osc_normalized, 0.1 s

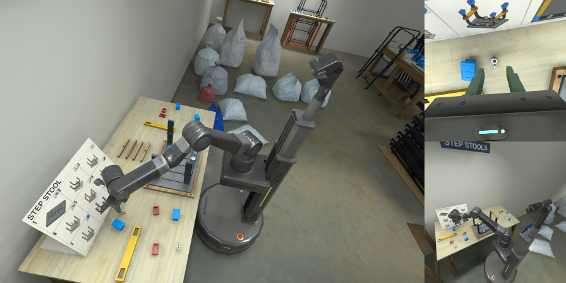R 630 431 77, -1 -1 -100, -5 -100 1, 42. Base. Camera 295 918 1047, -2 -73 -68, -98 -12 16

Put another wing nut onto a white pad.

[0.000, 0.000, 0.000, 0.000, 0.000, 0.000, 0.34, 0.000, 0.000, 0.000]
